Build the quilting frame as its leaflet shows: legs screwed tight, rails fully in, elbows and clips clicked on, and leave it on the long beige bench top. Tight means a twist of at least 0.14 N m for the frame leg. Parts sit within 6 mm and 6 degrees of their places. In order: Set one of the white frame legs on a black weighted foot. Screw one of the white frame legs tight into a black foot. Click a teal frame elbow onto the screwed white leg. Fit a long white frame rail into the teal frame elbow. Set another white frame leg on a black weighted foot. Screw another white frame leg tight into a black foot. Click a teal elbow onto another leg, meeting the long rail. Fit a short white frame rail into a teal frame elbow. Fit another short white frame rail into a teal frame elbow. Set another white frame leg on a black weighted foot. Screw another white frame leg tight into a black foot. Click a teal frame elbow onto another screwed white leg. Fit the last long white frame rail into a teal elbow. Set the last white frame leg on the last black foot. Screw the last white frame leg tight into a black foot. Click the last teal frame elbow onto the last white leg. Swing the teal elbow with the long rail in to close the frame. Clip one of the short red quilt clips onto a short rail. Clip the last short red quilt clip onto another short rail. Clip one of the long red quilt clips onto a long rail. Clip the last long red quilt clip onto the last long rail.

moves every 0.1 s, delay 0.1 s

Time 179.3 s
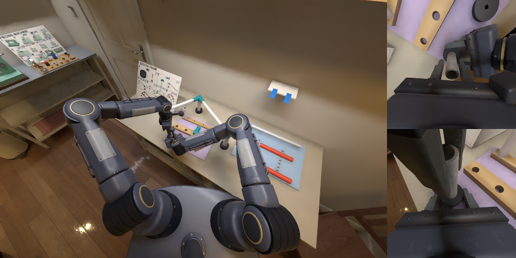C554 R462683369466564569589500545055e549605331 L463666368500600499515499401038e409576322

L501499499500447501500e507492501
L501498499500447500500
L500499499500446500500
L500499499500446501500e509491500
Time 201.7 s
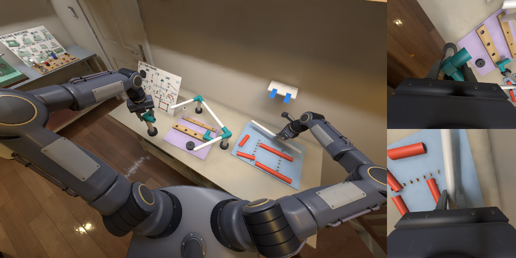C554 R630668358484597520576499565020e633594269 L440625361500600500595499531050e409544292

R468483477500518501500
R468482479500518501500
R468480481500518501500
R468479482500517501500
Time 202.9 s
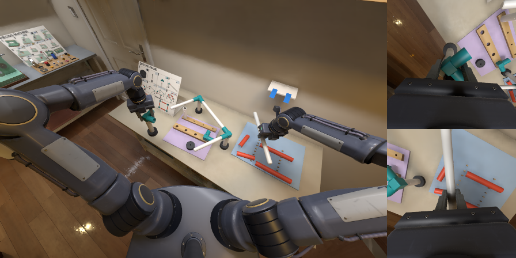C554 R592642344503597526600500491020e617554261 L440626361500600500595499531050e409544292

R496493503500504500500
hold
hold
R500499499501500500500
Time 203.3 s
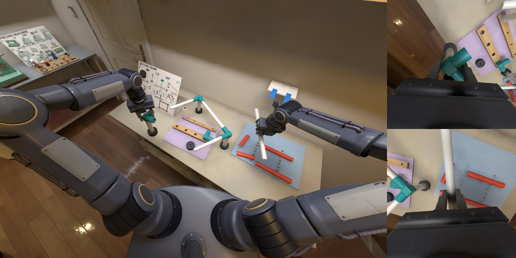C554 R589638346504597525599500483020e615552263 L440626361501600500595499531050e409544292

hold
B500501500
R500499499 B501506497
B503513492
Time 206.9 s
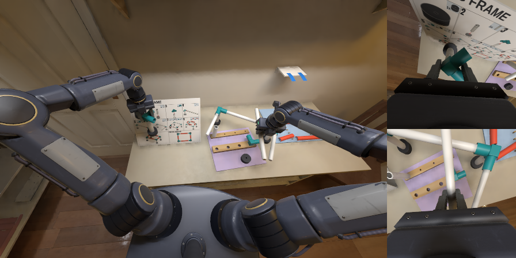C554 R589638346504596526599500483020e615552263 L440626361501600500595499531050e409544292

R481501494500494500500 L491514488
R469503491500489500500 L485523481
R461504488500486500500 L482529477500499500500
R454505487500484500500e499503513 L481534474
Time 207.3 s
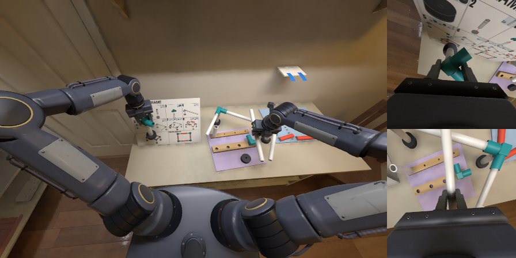C554 R582639344502596526600500492020e614552264 L437632356501600501595499531050e408544289

R451505486500483500500e499505517 L481534474
R449506486500483500500e497506522 L484529478
R449506485500483501500e495506524 L489521485500499500500
R449506485500482501500e493507527 L494516491
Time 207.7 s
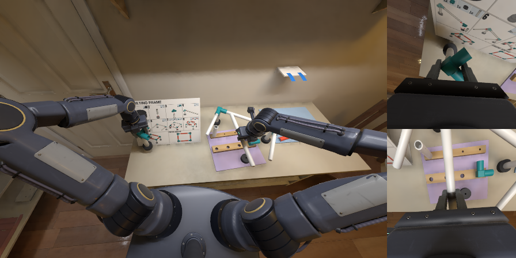C554 R561641338496596526599499517020e613553271 L429647347501600501595499532050e405544286

R450506485500482500500e491508531 L498514495
R449506485500482500500e488509535 L500513497
R450506485500483501500e484510536 L500510498
R449506485500483501500e480510537 L500505499
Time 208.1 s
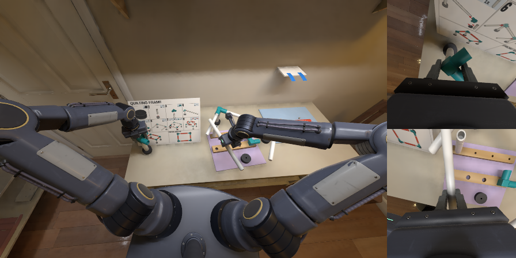C554 R539644332490597524591499542020e609556284 L427654344501600501594499533050e403546287

R451505485501482500500e476511538
R450505484501482500500e472512538
R449506484500482500500e467512537
R450506485500482501500e464513534
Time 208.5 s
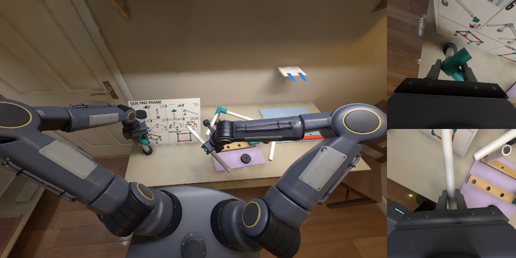C554 R517647326484596521576499565020e598561300 L427656344501600501595499533050e403547288

R451505485500483501500e462513531
R451505485500483500500e459513529
R454505486500484500500e460513524
R461505489500487501500e465511518
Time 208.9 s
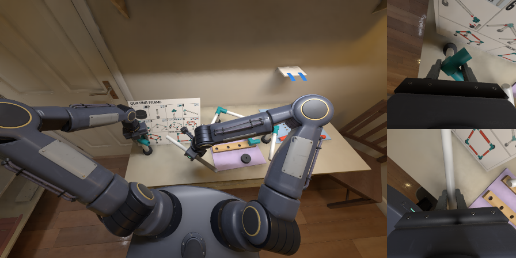C554 R496650320479597516557499582020e581566314 L427656344501600501594499533050e403547288

R471506494500491501500e474511513
R480506498500495501500e481510510
R488506501e487507506
R494503502e493504503
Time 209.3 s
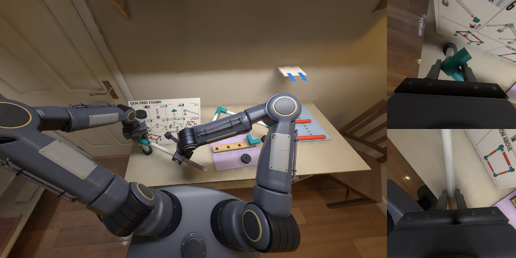C554 R482653317477597512544500590020e569570321 L428656344501600501594499533050e403547288

Re498502501
R501499500501500500500
hold
hold
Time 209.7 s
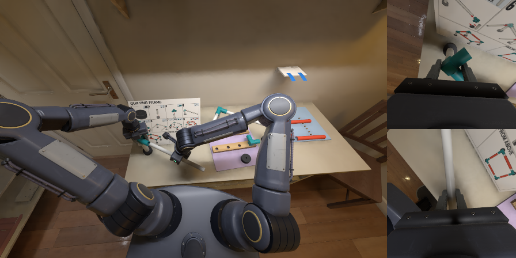C554 R480654318476596512544499590020e567571321 L428656344501600501594499533050e403547288

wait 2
R502499498 L502498499
R503499498
L502497499
hold
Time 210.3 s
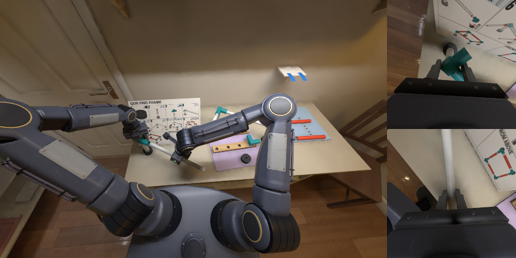C554 R481654318477596513544499590020e567571321 L428656344501600501594499533050e403547288

hold
hold
R497498499500499500500
R493497499
R491498501500500499500
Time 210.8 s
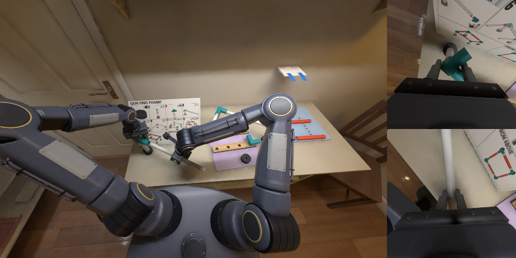C554 R480654318477596512544499590020e567571321 L428656344501600501594499533050e403547288

R491499503
R491499504500500500500
R490499504 L501498499
R488499504
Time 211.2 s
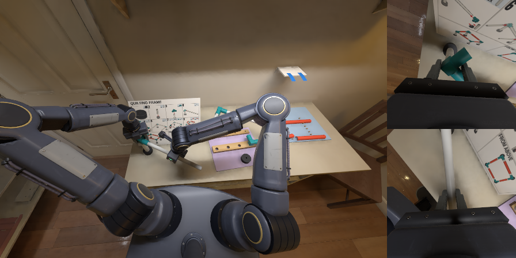C554 R476653320477597512544499590020e563571322 L428656344501600501594499533050e403547288

R488499505e490507504
R490499504
R493500503
R494499502
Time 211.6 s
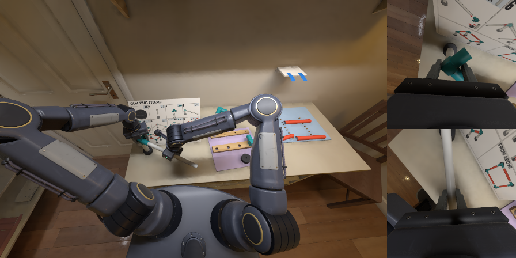C554 R471653322477597512544499590020e559573324 L428656344501600501595499533050e403547288

R495499502
hold
hold
hold
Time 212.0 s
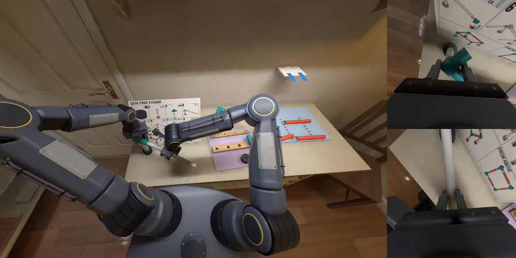C554 R469653323477597512544499590020e557574324 L427656344500600501594499533050e403547288

R501499498 L503499498500500500515
R503499497500500500519 L503497498
L503489498
R502498498 L502481498
R503490497 L503474498500501500500
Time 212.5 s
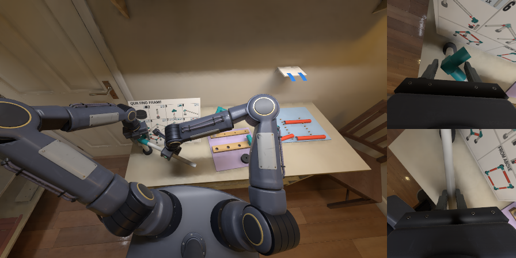C554 R470653322478597512544499590020e557574324 L428654344500600501595499533065e404546287

R507482498500500500506 L509473498501502500500
R514480503 L524480495503505501500e508490491
R523483511499500499500 L539489493505509502500
R533491521498501497500e530503497 L548496493507512501500
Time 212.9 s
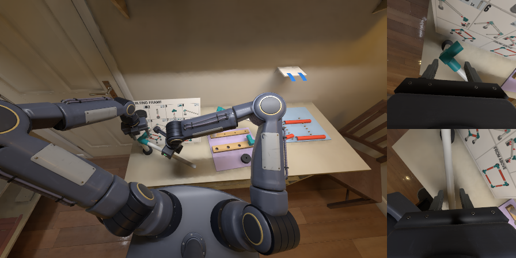C554 R472648323478597512544499590039e561570322 L433644343500600503596499529065e408541282

R540498529498501496504 L553498493508512500503
R543501531498501496500 L554499492509512499500
R545501531498501495500 L555499491509513498500
R545501532498501495500e527507494 L556499491508513497500e509502518
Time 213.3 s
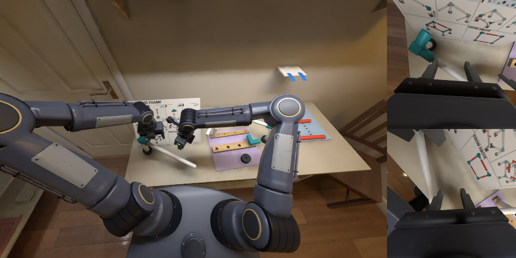C554 R488646334483598509545500589043e574571320 L454643341500599515599498511065e412539284

R545501533497501495504e525509495 L557499491508513497500e510504524
R545502533497502496500e522508495 L557499491509512498500e515505527
R543502531498502496500e518506495 L555499491509512498500
R544501532498501495500e515506496 L556499491509513497500
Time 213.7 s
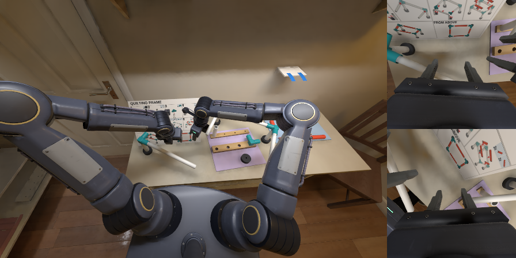C554 R507646349489599505547501589047e585574317 L478643337507596526600495492068e418540294

R545501533498501495504e511506497 L556498491508513497500
R543501532498501495500e508506498 L555499491508512497500
R541502530498501495500e506507500 L556499491509512497500
R532505523499501496500e503508502 L555498491509512498500
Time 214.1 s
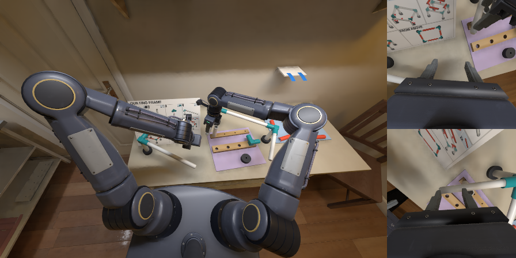C554 R526647363496600501548501588051e591577316 L502643334517592536596493473068e430543307

R524510517499501497500 L555498491509513498503
R513513509 L556498490509513498500
R504514503 L555499491508513497500
R500509499 L556501490508513497500
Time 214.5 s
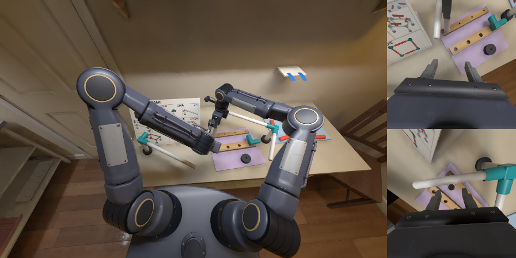C554 R537651371500600499549501587051e592580316 L526643330526586544589496455068e448547316

R499503499 L554505491509513497500e544518513
L551514491509514496500
L548524491509515494500
L540533492508514494500
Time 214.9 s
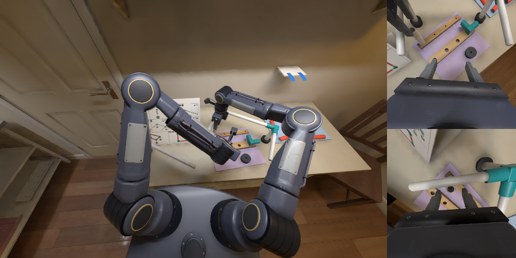C554 R537654371500600499549500587051e592581317 L550646326539579548578499437071e468554322

L534539493507513494500
L529542494506513493500
L526542495505512493500
L521536498504509495500
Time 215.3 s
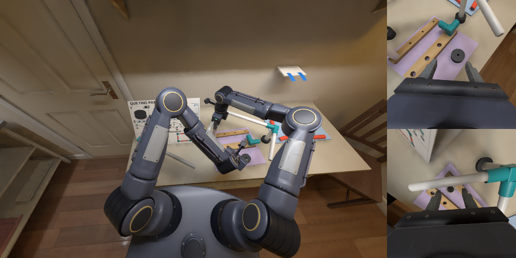C554 R537654371500600500549500587051e591581317 L566662323555570546564500423071e483571328

L517528502503506497500
L513518505501503498500
L510513506
L504506504
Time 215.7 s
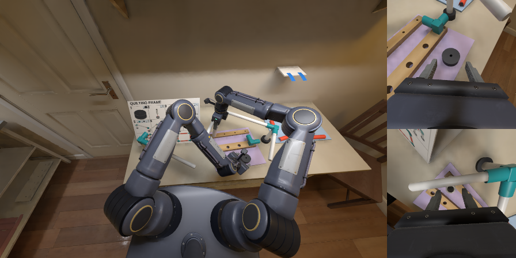C554 R537654371500600500549500587051e591581317 L575675324563565543556500417071e488585331

hold
L499499500
hold
hold
hold
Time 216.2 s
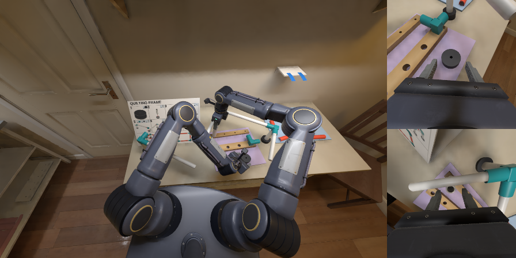C554 R537654371500600500549500587051e591581317 L576676325563565543556500417071e489587331

hold
hold
R498499499 L498499499
hold
R498499499 L498500499
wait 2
